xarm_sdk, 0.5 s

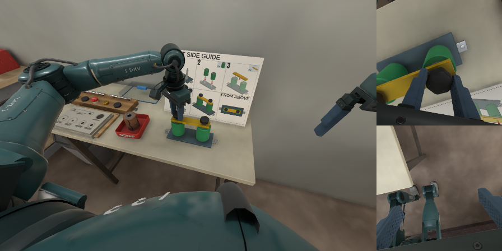R 373 -267 247, -1 0 -100, 0 -100 0, 110. L 470 171 120, 0 0 -100, 57 82 0, 34. Base. Head 16 46. Camera 107 22 462, 67 19 -72, 27 -96 0
right.set_servo_cartesian([373.1, -266.8, 247.4, 179.9, 0.4, 0.0])
right.set_gripper_position(850)
left.set_servo_cartesian([470.1, 171.3, 120.3, -180.0, 0.2, 145.1])
left.set_gripper_position(263)
base.move(0.0, 0.0, 0.0)
head.move(15.9, 46.1)

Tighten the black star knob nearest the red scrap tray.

left.set_servo_cartesian([470.1, 171.3, 120.3, -180.0, 0.2, 145.6])
left.set_gripper_position(379)
base.move(-0.2, 0.1, 0.0)
head.move(15.8, 46.0)
